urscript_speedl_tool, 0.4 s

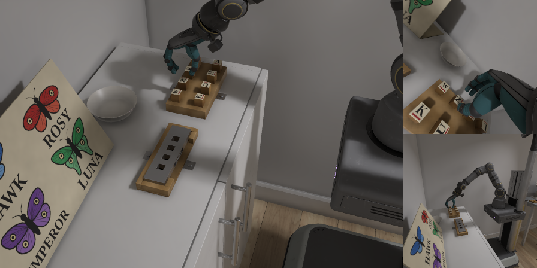R -48 650 886, 0 100 0, -95 0 31, 29, tips 13 19 104, 18 60 105, 4 60 105. Base. Camera 728, -1 70 72, 100 1 0

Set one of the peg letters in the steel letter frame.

speedl(in_tool([0.001, -0.001, 0.055, 0.00, 0.00, 0.00]), a=5)
rq_move(165)
set_thumb([0.000, 0.000, 0.000])
set_index([0.000, 0.000, 0.000])
set_middle([0.000, 0.000, 0.000])
set_base([0.000, 0.000, 0.000])
